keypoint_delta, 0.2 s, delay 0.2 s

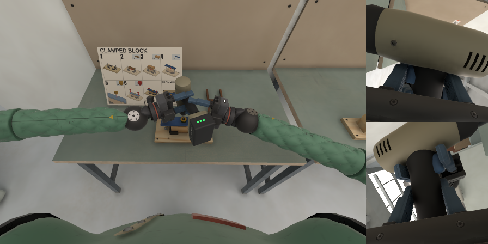R 25 461 396, -97 -13 21, -16 97 -17, 42. L 25 468 435, 92 -2 39, -2 -100 0, 53. Base. Head 0 54. Camera 1514, 0 81 58, 100 0 0

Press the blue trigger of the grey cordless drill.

R499504502498507503501498504 L499505501502510500500499500 B500500500 E500500
